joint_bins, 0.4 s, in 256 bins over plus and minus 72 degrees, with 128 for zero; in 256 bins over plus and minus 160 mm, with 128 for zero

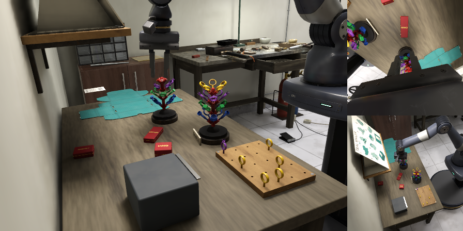R joints 17 47 63 -2 66 100, 603 -172 984, 6 -6 -100, 89 -44 8, 27. Torso joints 521. Base. Camera 918 552 1151, -41 -84 -36, -89 46 -6

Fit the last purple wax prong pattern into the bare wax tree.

116 117 146 121 112 64 63 128 128 128 128
